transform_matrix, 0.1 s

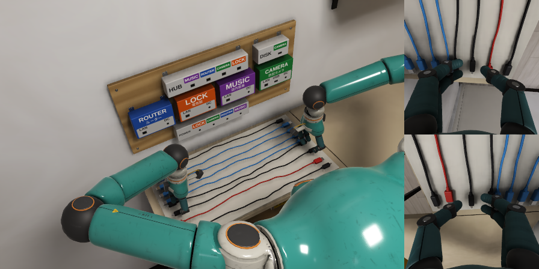R 422 -244 54, 4 -10 -99, 100 2 4, 34, tips 0 -26 145, 12 24 147, -12 25 146. L 421 263 53, 5 9 -99, -100 1 -4, 32, tips 0 25 145, 12 -24 147, -12 -24 147. Base. Camera -198 363 980, 66 -23 -71, -42 -90 -11
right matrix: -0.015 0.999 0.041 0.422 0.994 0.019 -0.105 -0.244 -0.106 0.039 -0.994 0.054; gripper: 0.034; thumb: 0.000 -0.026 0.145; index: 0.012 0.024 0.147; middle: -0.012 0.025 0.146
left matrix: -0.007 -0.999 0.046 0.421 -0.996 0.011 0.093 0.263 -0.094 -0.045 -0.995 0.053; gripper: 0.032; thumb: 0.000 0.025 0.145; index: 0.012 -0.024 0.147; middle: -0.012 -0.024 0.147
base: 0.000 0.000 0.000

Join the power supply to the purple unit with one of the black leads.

right matrix: -0.015 0.999 0.041 0.421 0.994 0.020 -0.105 -0.245 -0.106 0.039 -0.994 0.050; gripper: 0.026; thumb: 0.000 -0.023 0.145; index: 0.012 0.020 0.147; middle: -0.012 0.022 0.146
left matrix: -0.007 -0.999 0.045 0.421 -0.996 0.011 0.093 0.265 -0.094 -0.044 -0.995 0.049; gripper: 0.022; thumb: 0.000 0.021 0.145; index: 0.012 -0.019 0.147; middle: -0.012 -0.020 0.147
